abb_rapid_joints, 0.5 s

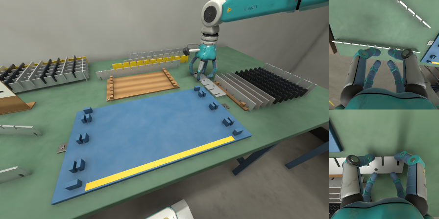R joints 57 49 -64 64 -102 76 -105, 543 -370 15, 0 -1 -100, 63 -77 0, 52, tips 0 -36 123, 38 0 123, 0 30 123, -32 0 123. L joints 68 87 -73 120 -88 77 8, 381 371 167, 1 0 -100, 77 -64 0, 27, tips 0 21 123, 20 0 123, 0 -20 123, -20 0 123. Torso joints 532. Base. Head -22 44. Camera 152 -31 270, 66 -27 -70, -38 -92 0
T_ROB_R: MoveAbsJ [57.1,49.3,-64.5,64.2,-102.1,76.1,-104.6], vmax, fine, tool0;
T_ROB_R: g_MoveTo 52.5;
T_ROB_R: Set_thumb [0.0,-35.6,122.7];
T_ROB_R: Set_index [37.6,0.0,123.1];
T_ROB_R: Set_middle [0.0,30.2,123.0];
T_ROB_R: Set_ring [-31.8,0.0,123.2];
T_ROB_L: MoveAbsJ [67.8,86.5,-72.9,120.1,-87.9,77.1,8.4], vmax, fine, tool0;
T_ROB_L: g_MoveTo 27.2;
T_ROB_L: Set_thumb [0.0,20.6,123.2];
T_ROB_L: Set_index [20.0,0.0,123.0];
T_ROB_L: Set_middle [0.0,-20.0,123.0];
T_ROB_L: Set_ring [-20.0,0.0,123.0];
Set_torso [531.9];
Set_base [0.0,0.0,0.0];
Set_head [-22.4,44.0];

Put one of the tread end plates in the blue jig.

T_ROB_R: MoveAbsJ [58.4,51.2,-63.9,66.8,-101.3,78.2,-103.5], vmax, fine, tool0;
T_ROB_R: g_MoveTo 37.5;
T_ROB_R: Set_thumb [0.0,-14.8,115.8];
T_ROB_R: Set_index [6.2,0.0,111.8];
T_ROB_R: Set_middle [0.0,0.6,108.6];
T_ROB_R: Set_ring [-0.4,0.0,108.5];
T_ROB_L: g_MoveTo 27.0;
T_ROB_L: Set_thumb [0.0,21.3,123.3];
T_ROB_L: Set_index [19.9,0.0,123.5];
T_ROB_L: Set_middle [0.0,-19.9,123.5];
T_ROB_L: Set_ring [-19.9,0.0,123.5];
Set_base [-0.1,0.0,0.0];
